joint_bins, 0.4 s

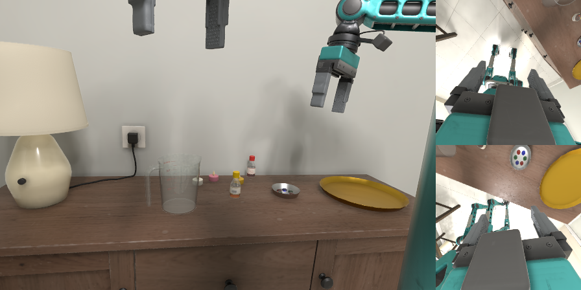R joints 47 101 -37 115 108 -91 25, 320 -424 282, 4 14 -99, -11 -98 -15, 94. L joints 109 13 -79 100 -69 102 -89, 346 -14 373, 0 0 -100, 0 -100 0, 94. Torso joints 162. Camera 93 177 309, 68 -70 -23, -71 -71 5

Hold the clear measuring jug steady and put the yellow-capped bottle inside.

161 67 91 109 85 112 145 255 128 128 128 128 128 128 128 255 127
